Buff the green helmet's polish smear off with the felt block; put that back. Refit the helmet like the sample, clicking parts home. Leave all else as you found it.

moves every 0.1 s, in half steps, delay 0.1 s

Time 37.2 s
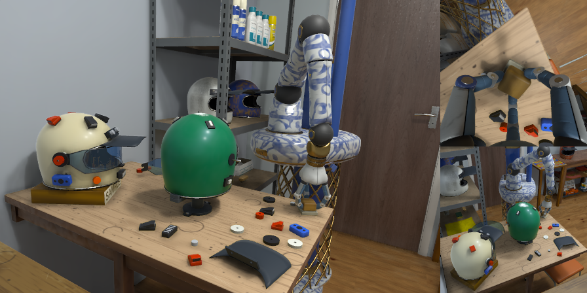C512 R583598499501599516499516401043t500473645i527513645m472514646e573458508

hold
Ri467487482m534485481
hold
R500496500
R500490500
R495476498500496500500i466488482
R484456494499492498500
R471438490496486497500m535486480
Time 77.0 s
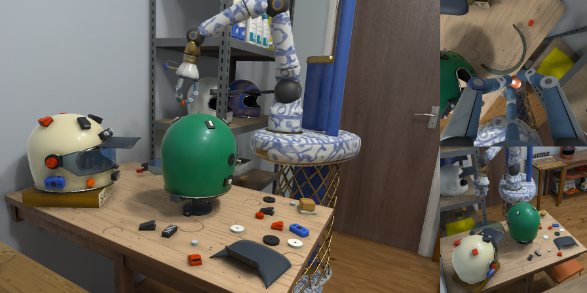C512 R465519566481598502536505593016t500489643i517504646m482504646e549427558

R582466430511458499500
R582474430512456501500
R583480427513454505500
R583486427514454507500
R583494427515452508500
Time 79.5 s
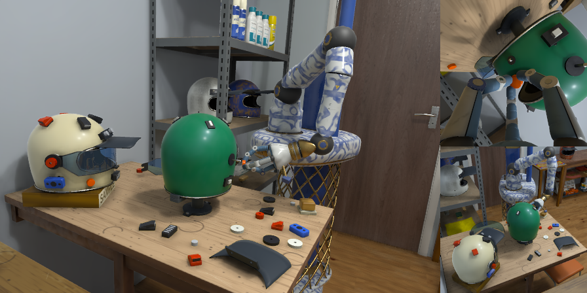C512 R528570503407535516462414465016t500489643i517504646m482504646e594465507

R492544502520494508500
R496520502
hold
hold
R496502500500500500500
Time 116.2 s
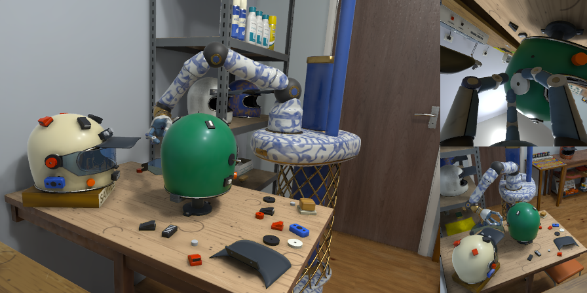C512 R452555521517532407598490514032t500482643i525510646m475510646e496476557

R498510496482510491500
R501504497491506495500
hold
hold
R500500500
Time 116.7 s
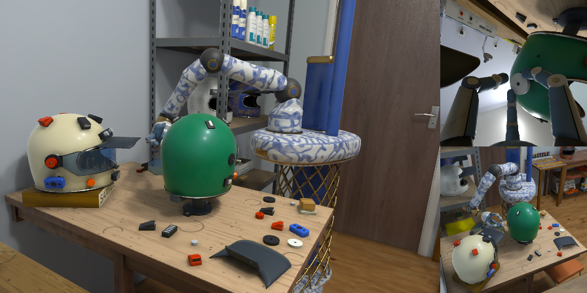C512 R452556520512520403599486509032t500482643i525510646m475510646e493481561

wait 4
R500500500
R500502500
hold
hold
hold
R501500497
R499502494499498498500
R494502487
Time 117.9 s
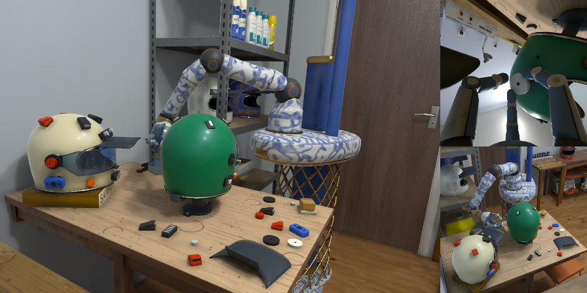C512 R452556520512521403599486509032t500482643i525510646m475510646e493481561

R491504482496498497500
R493504481496496497500
R494502483
R498502487499498498500
R503500492
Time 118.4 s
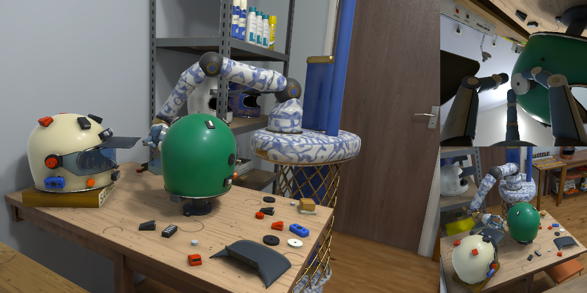C512 R450557515515518403598484512032t500482643i525510646m475510646e492485560

R506500495
R507500497
R505500497
hold
hold
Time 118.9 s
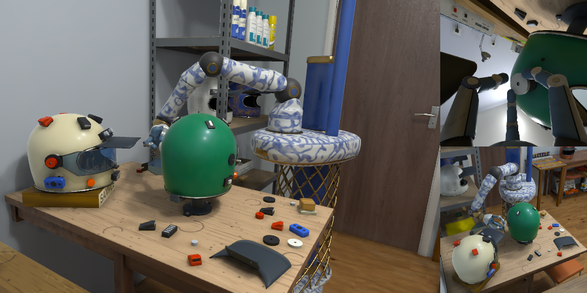C512 R451557514515518403598484512032t500482643i525510646m475510646e492485559

hold
R502500499
hold
R504498498
R504498498
hold
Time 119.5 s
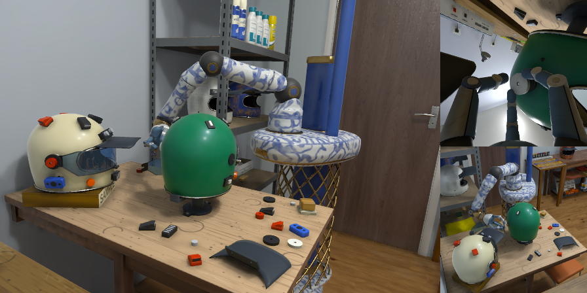C512 R452557513515518403598484512032t500482643i525510646m475510646e492484559

R502500499
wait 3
R502498499
R505498497
R511500495
R516500492
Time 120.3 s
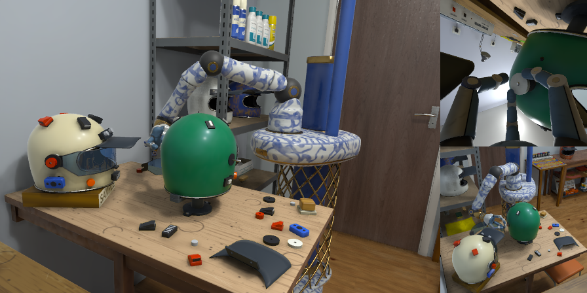C512 R453557513515518403598484512032t500482643i525510646m475510646e493484558

R517500490
R517500490
R512500492
R507498497
hold
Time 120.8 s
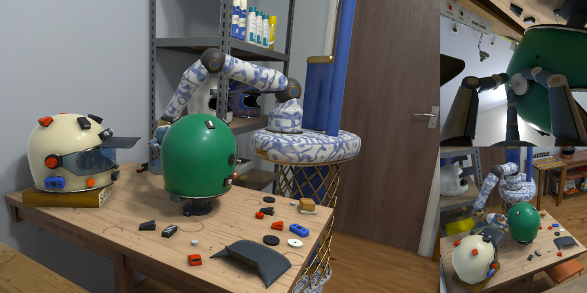C512 R457557511515518403598484512032t500482643i525509645m475509646e494481556

hold
R502500499
hold
Rt500503499i485498495m514498495
R505500497t500512494i474491487m525491487
R509498496t500520488i464486477m536485477
R513498494i464487477m537487477e506494488
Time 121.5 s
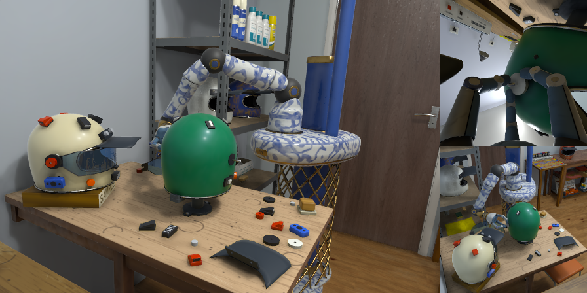C512 R458557511515518403598484512026t500487641i524505644m475505644e494481556

R520498495t500515491i464491479m536491479e507492486
R522496496t500517490i465496482m536495479
R520494495i466495483m536495479
R518492496i467496483
hold
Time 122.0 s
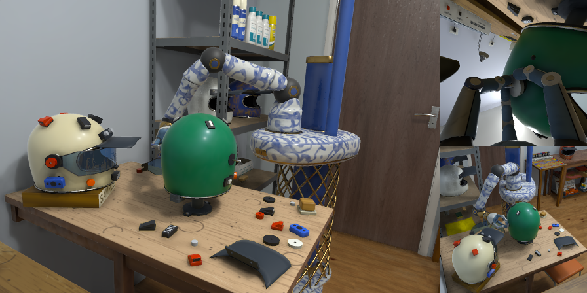C512 R459558510515518403598483512022t500487641i520496640m477494642e494481555

hold
R515492495
R516494492
R519496489i468498484
R523496487i469498484m536500480
R521494488t500518490i470498484m524503489
R521494488t500516491i471499486m522505491
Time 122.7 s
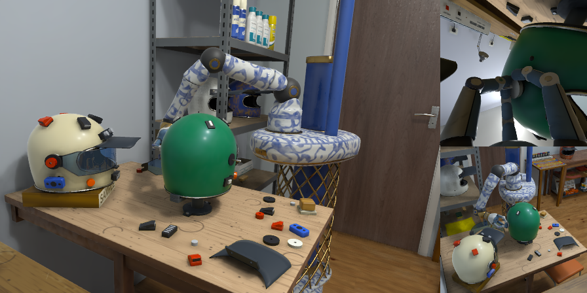C512 R460558509515518403598483512014t500488641i518495639m488489636e495481554

R520494486t500515492i472499487m521506492
R520496486t500513493i475500489m518508494
Rt500509496i480503493m513511498
Rt500504499i485506497m508514502
R516494488t500502499i493501498m502509502
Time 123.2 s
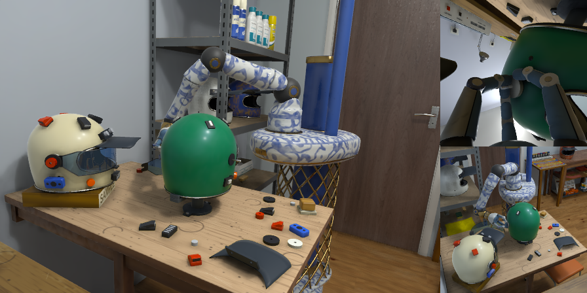C512 R460559510514518403598483511016t500488642i518497642m488488637e495480554

R507492492t500501500i496501500m501503501
R496490497t500500499i499500500m500501500
R491492500t500499500i500501500m499501500
R490492502t500499499m498501500
R488494508t500498499i499501499m497501500
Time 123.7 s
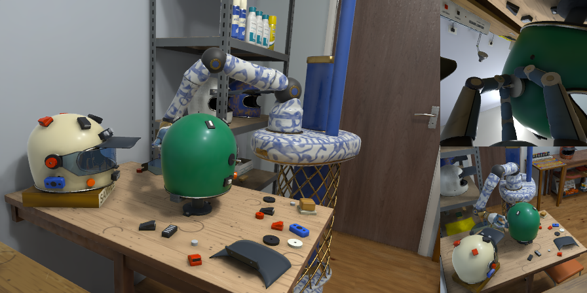C512 R459558509516518403598483513020t500486643i523498643m487489637e495481554

R488496512t500491501i502505500m494509504
R491496518t500483503i509510501m487517507
R493496519t500483503i510517503m486520507
Rt500489502i505514502m489516505
R497500504i500508502m495512503
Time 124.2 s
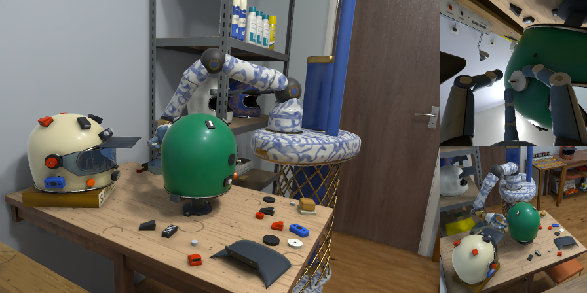C512 R457557513515518403598484513045t500469645i531511645m474506644e494481557

Rt500499501i498503501m498508502
hold
R502498504502500499500t500502500i498500500m502501500
R505490511506500499500i497499499m503499499
R511478523513500500500t500511497i486492495m514492495
